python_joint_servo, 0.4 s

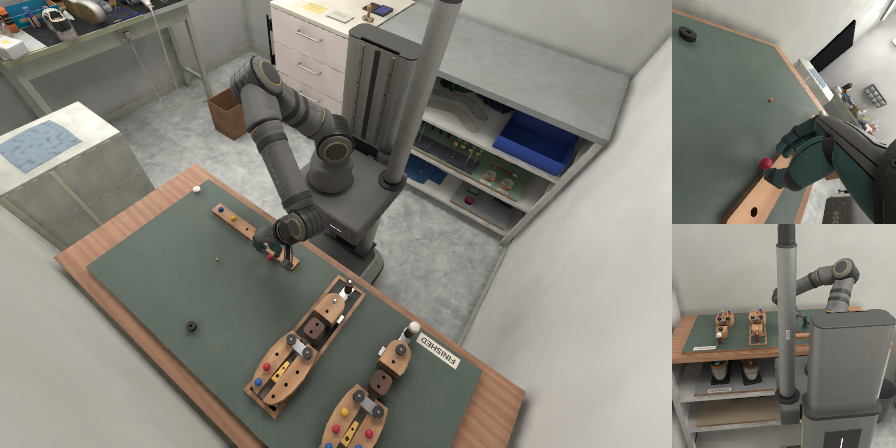R joints 43 43 82 125 -71 92 149, 380 46 57, -2 0 -100, 21 -98 0, 26, tips 13 20 104, 17 58 105, 4 58 105. Torso joints 522. Base. Camera 630 386 773, -49 -30 -82, -59 80 7
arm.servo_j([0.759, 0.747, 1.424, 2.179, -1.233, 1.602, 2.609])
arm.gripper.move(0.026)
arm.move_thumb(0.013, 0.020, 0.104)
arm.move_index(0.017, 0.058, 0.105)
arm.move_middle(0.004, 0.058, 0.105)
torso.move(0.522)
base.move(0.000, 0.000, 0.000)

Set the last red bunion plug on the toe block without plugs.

arm.servo_j([0.696, 0.787, 1.357, 2.152, -1.269, 1.610, 2.498])
arm.gripper.move(0.013)
arm.move_thumb(0.013, 0.026, 0.103)
arm.move_index(0.017, 0.053, 0.105)
arm.move_middle(0.004, 0.056, 0.105)
